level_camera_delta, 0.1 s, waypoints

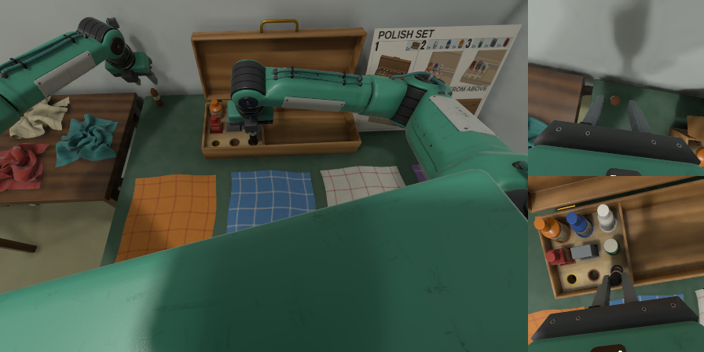R -33 521 431, -1 97 26, 100 0 5, 21. L -389 515 626, -2 91 42, 100 0 6, 45. Base. Head -15 62. Camera 1408, 0 89 47, 100 0 0

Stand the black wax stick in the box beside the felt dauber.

R501506500500500500480 L500500500500501500500 E500499
